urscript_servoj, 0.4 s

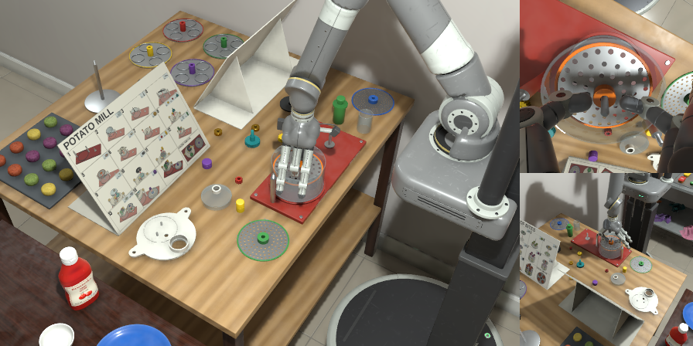R joints -4 34 5 130 -9 19 -103, 454 71 96, 0 3 -100, -35 94 3, 35, tips 0 -31 158, 30 117 163, 0 27 160, -30 116 164. Torso joints 893. Camera -149 1188 1373, 38 -58 -72, -84 -55 0
servoj([-0.0722, 0.5925, 0.0920, 2.2619, -0.1545, 0.3299, -1.7908])
rq_move(197)
set_thumb([0.000, -0.031, 0.158])
set_index([0.030, 0.117, 0.163])
set_middle([0.000, 0.027, 0.160])
set_ring([-0.030, 0.116, 0.164])
set_torso([0.893])

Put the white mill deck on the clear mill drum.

servoj([-0.0569, 0.4568, 0.1093, 2.2788, -0.1618, 0.4674, -1.8485])
set_thumb([0.000, -0.030, 0.158])
set_index([0.030, 0.124, 0.158])
set_middle([0.000, 0.028, 0.160])
set_ring([-0.030, 0.124, 0.157])
